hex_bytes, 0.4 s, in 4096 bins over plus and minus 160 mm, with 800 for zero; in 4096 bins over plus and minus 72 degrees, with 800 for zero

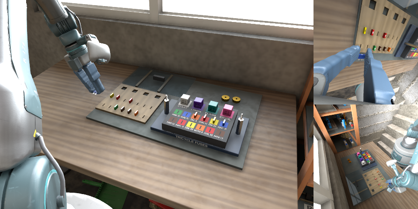R -221 476 731, 34 93 -16, 80 -38 -46, 16. Base. Camera 559, -2 60 80, 100 4 0

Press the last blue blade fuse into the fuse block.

80786A7E47F5869A07D69800800800
